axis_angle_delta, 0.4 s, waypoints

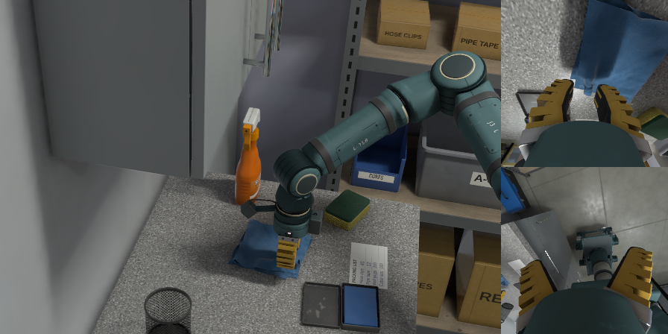R 459 75 248, 0 0 -100, 0 -100 0, 87. L 187 607 54, 2 0 -100, 99 11 2, 34. Camera -905 384 1058, 78 22 -59, 31 -95 5

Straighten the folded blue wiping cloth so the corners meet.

right position: 0.0 0.0 0.0
left position: 0.8 -0.5 -0.8; rotation: 0.01 0.00 -1.00 2.0; gripper: 2.6
